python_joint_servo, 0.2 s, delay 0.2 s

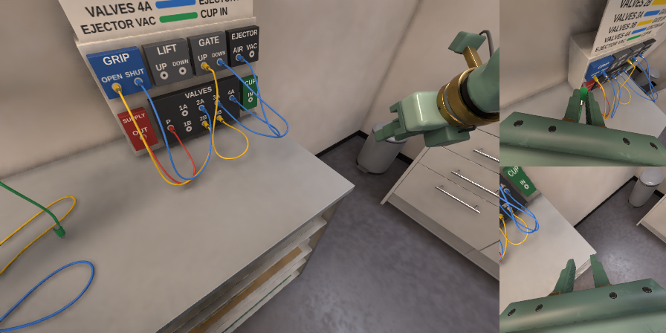R joints 107 68 -77 131 106 -101 89, 497 -266 1050, 57 6 -82, 10 -99 0, 28. L joints 86 73 -28 113 115 -110 62, 520 398 1209, 78 -9 -62, -12 -99 0, 12. Torso joints 253. Base. Head 0 46. Camera 183 0 1289, 69 0 -72, 0 -100 0
right.servo_j([1.874, 1.182, -1.345, 2.283, 1.846, -1.758, 1.549])
right.gripper.move(0.028)
left.servo_j([1.503, 1.271, -0.482, 1.968, 2.000, -1.926, 1.074])
left.gripper.move(0.012)
torso.move(0.253)
base.move(0.000, 0.000, 0.000)
head.move(0.000, 0.803)

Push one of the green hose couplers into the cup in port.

left.gripper.move(0.000)
head.move(0.000, 0.801)
